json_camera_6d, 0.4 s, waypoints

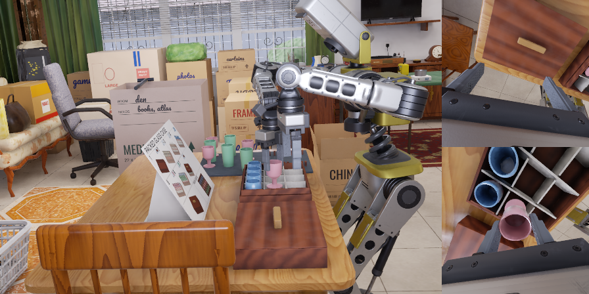R 171 58 1577, 7 97 25, 76 -21 61, 52. L 179 27 1238, 6 97 24, -6 -24 97, 110. Base. Camera 1354, -6 -97 -25
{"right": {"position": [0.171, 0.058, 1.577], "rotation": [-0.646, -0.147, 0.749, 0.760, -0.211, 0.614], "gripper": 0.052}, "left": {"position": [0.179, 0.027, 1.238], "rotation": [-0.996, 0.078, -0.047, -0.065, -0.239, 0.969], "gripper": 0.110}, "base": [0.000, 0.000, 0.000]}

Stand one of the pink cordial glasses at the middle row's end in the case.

{"right": {"position": [0.176, 0.107, 1.591], "rotation": [-0.646, -0.147, 0.749, 0.761, -0.210, 0.614], "gripper": 0.044}, "left": {"position": [0.179, 0.027, 1.238], "rotation": [-0.996, 0.078, -0.047, -0.065, -0.239, 0.969], "gripper": 0.110}, "base": [0.000, 0.000, 0.000]}
